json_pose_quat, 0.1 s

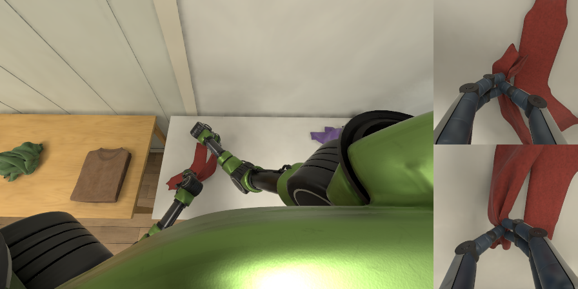R 490 -101 74, 0 0 -100, 20 98 0, 0, tips 0 -10 145, 12 2 147, -12 3 146. L 303 77 73, 0 0 -100, 97 25 0, 0, tips 0 -4 142, 12 -10 149, -12 -12 143. Base. Camera 92 -16 955, 42 -12 -90, -26 -97 0
{"right": {"position": [0.490, -0.101, 0.074], "rotation": [0.001, -0.101, -0.995, 0.002], "gripper": 0.000, "thumb": [0.000, -0.010, 0.145], "index": [0.012, 0.002, 0.147], "middle": [-0.012, 0.003, 0.146]}, "left": {"position": [0.303, 0.077, 0.073], "rotation": [0.001, 0.611, 0.792, 0.001], "gripper": 0.000, "thumb": [0.000, -0.004, 0.142], "index": [0.012, -0.010, 0.149], "middle": [-0.012, -0.012, 0.143]}, "base": [0.000, 0.000, 0.000]}

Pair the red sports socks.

{"right": {"position": [0.500, -0.079, 0.073], "rotation": [0.002, -0.110, -0.994, 0.002], "thumb": [0.000, 0.014, 0.132], "index": [0.012, -0.015, 0.137], "middle": [-0.012, -0.014, 0.136]}, "left": {"position": [0.316, 0.103, 0.073], "rotation": [0.001, 0.618, 0.786, 0.001], "thumb": [0.000, -0.021, 0.132], "index": [0.012, 0.015, 0.136], "middle": [-0.012, -0.007, 0.142]}}
